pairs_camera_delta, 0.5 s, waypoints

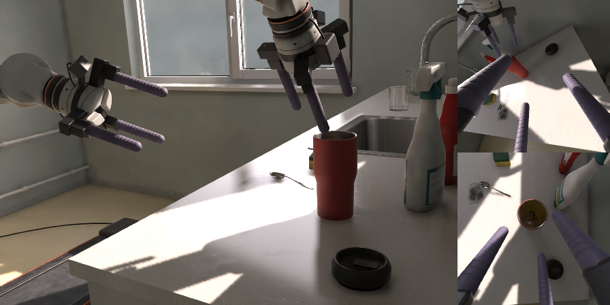R 157 -77 776, 39 70 60, 84 -54 7, 87. L -129 -45 769, 93 33 -16, -34 59 -73, 100. Camera 350, -6 -96 -26

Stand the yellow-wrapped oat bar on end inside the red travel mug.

R: position x=-18 y=-7 z=-21 rotation rx=+1.4 ry=+0.3 rz=-1.4 grip=+12 | L: position x=-1 y=+0 z=+0 rotation rx=-0.2 ry=-0.1 rz=+0.3
